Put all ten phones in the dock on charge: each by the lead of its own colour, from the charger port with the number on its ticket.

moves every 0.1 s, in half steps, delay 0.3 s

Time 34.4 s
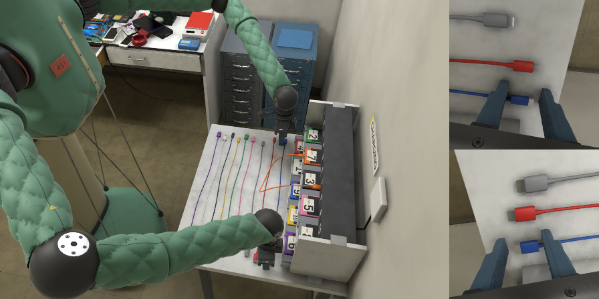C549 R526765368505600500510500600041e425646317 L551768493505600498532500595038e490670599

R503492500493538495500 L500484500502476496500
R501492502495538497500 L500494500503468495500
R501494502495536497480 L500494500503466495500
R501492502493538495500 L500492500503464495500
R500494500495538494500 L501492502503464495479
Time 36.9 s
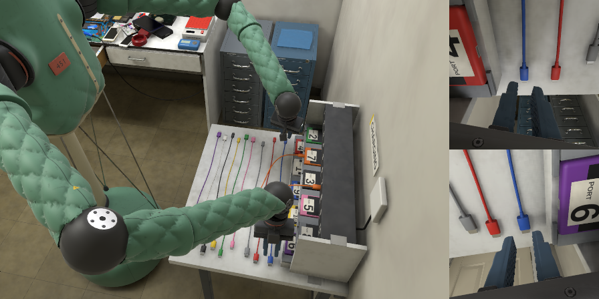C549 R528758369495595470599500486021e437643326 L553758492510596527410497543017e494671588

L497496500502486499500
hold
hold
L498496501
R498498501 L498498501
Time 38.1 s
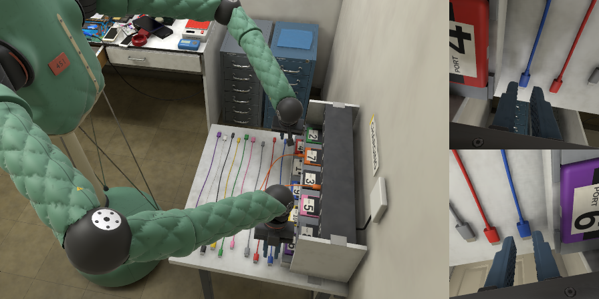C549 R529762369494595470599501484021e438646327 L553762491507595530403500523017e494675584

R498506501 L498506501
R498504501 L498504501
R498502501 L498502501
hold
hold
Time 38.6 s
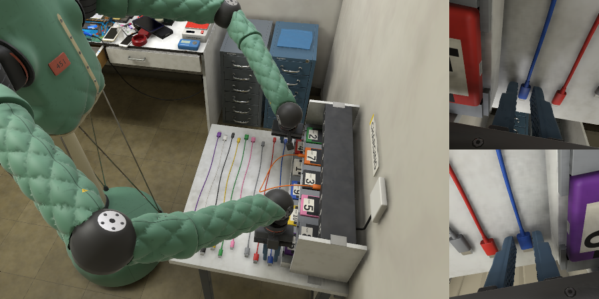C549 R529767369494595470599501484021e438648328 L553767491507595530403500523017e494677583

R497498500499500498479 L498498501500500500483
hold
R497498500500500500500
R500498500
R497490503 L493490501
R489474506 L487474500
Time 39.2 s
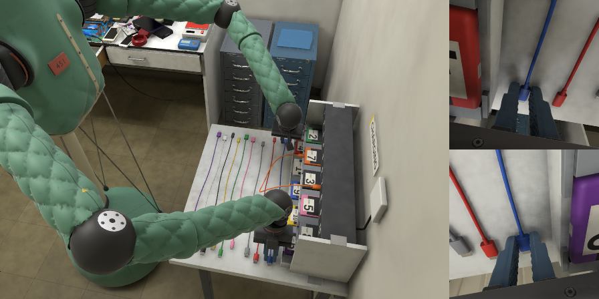C549 R528768369495595469599500484015e438649328 L553767491507595530403500523011e494677583

R472464510500498500500 L473464502500502500500
R449464517500494500500 L447464505500506500500
R426474520500490500500 L422474510500510500500
R410482523500488500500e475488476 L407484513500512500500
R400490523500486500500 L398490512500514500500
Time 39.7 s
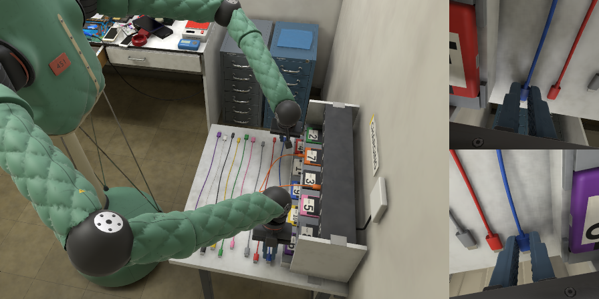C549 R526764370495595470599500484015e437646326 L551764491507595530403500524011e493676585

R398492525498484501500 L395492514501514502500
R398484525500486503500 L395486512501516502500
R400474523501486502500e464488473 L397476505500516500500
R422460518500480500500e471478477 L420458494500520500500e497496505
R451450512498470501500e479472484 L447440477501528502500e512478490
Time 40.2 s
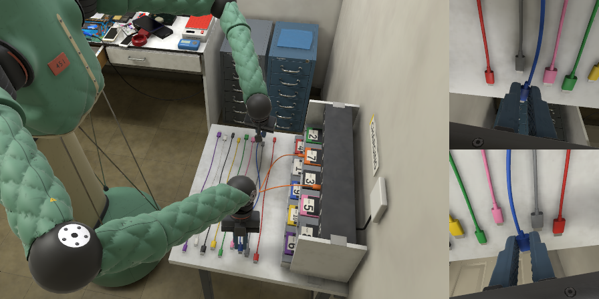C549 R500759377500595469600500498015e424641315 L524759495511595529407500536011e488674599

R480446504500464503500e484470490 L478428464501536502500
R497444500501462502500 L498422457501538502500
R503444497500462500500 L507424455500538500500
R509440498500462500500 L509422454500538500500
R510440500500462500500 L510422453500540500500
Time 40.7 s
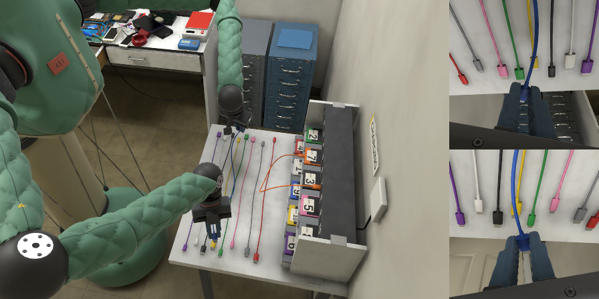C549 R486749381506595470598500519015e416634310 L509747491518595526417500556011e489669600

R513440497500462500500 L512426449498540501500
R516444497499462498500e485470494 L517434445498538501500
R520446496500462500500e490468498 L524440441500536500500
R525448495500462500500 L529450435500538500500
R529448494500462500500 L534454428499538498500
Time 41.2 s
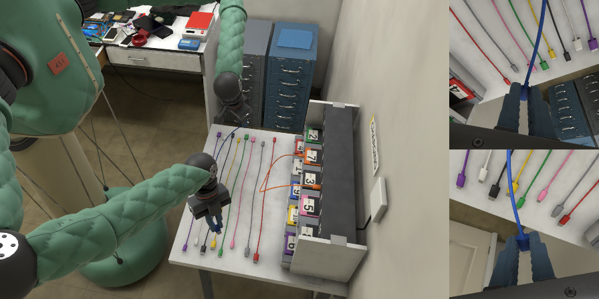C549 R489735380516595474585500552015e409626306 L512728478525595518442500582011e495658593

R532456492500462500500 L534470428499538498500
R538454492500462500500 L538474424499540498500
R540458492500462500500 L541482424500540500500
R543464493499462498500 L541486424500538500500
R543470493499462498500e509486508 L542492426497538500500
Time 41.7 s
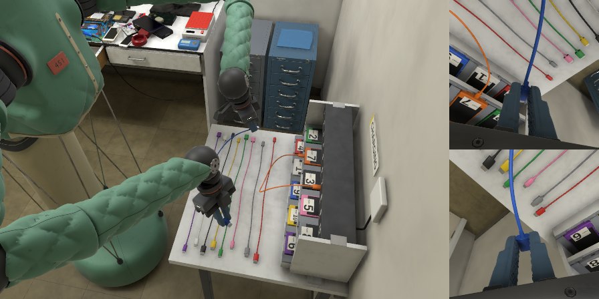C549 R496722377524595481562500579015e403618304 L519715459530595508474500596011e500650580

R542476494499466498500 L541502427497538500500
R537478495500470500500 L540522436499532498500
R530482496500476500500 L538550445499522498500
R517490496500486500500 L530580464499510498500
R507494499499494498500 L522596482
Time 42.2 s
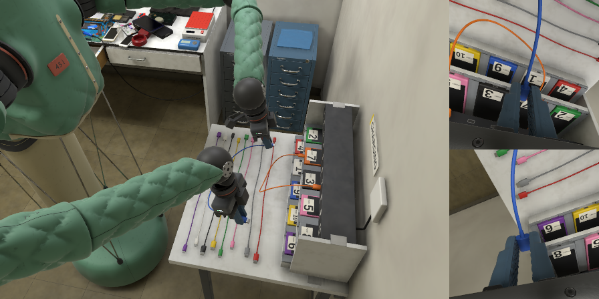C549 R508714374529595490532500595015e402614304 L531714438530595497509500600011e504648566

L515602493
L513600500
R498496504500500500500 L510598500500500500500
L509584498
L507568499
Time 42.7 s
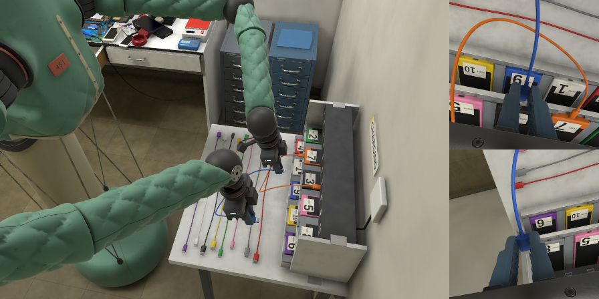C549 R512712373531595494520500598015e402613304 L539734428530595494520500598011e504659556

L506548501
R497496503 L504530502
L500512503
hold
hold
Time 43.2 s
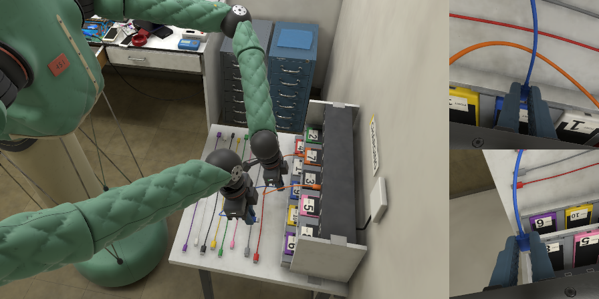C549 R513712373531595494520500598015e402613304 L542756428530595494520500598011e502669551

hold
hold
hold
R498498504
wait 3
L505496506
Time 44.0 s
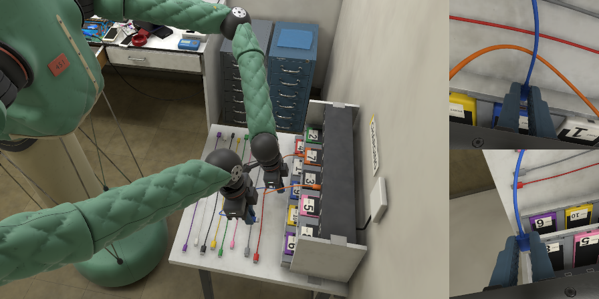C549 R512712373531595494520500598015e402614304 L542758428530595494520500598011e502670551

L510498509
L512498505
L510498502
L511496501
L513496500
L514496498
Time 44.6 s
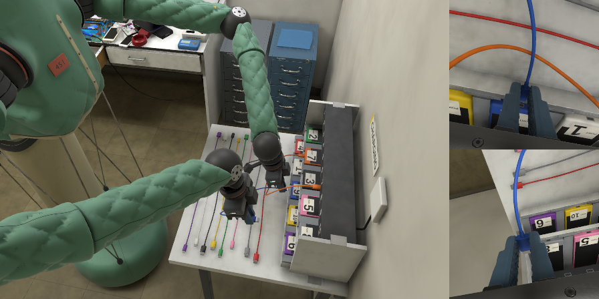C549 R512712373531595494520500598015e402614304 L544758428530595494520500598011e502670551

L517496499
L520496499
L520496499
hold
hold
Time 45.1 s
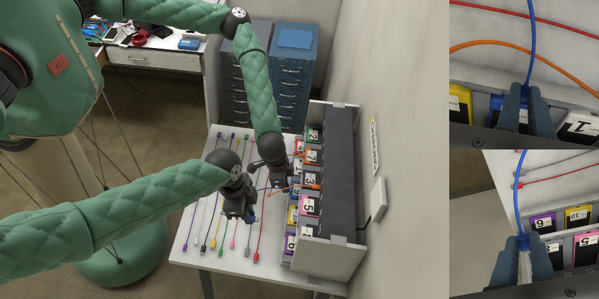C549 R512712373531595494520500598015e402614304 L546758428529596495520500598011e502670550

L508496501
L501496502
L497496503
L493496504
hold
